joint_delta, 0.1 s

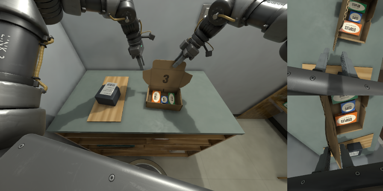R joints 114 9 -107 59 -64 47 57, 634 -32 245, -6 49 -87, -99 -11 1, 24. L joints 126 17 -128 81 -52 42 -104, 612 150 220, 3 -26 -97, -99 -10 0, 30. Torso joints 719. Base. Head 14 49. Camera 126 20 531, 63 16 -76, 25 -97 0

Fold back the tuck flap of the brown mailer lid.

R489499509509505482508495 L501501501503500499502500 B500500500 E499500
